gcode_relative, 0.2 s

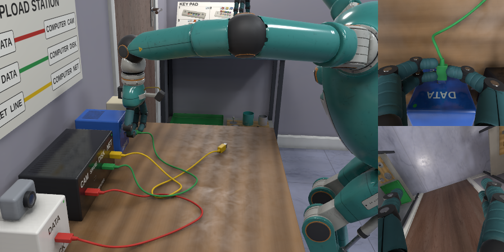R 527 -341 299, 0 0 -100, 0 100 0, 126, tips 0 -75 146, 12 74 147, -12 74 147. L 592 460 49, 3 -2 -100, -21 98 -3, 11, tips 0 16 129, 12 -12 131, -12 -12 131. Base. Camera 73 1307 474, 36 -85 -38, -92 -39 1

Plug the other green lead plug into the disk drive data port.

T2 G91 G1 X1.9 Y0.6 Z-1.8 A0.0 B0.0 C0.0 S0.0
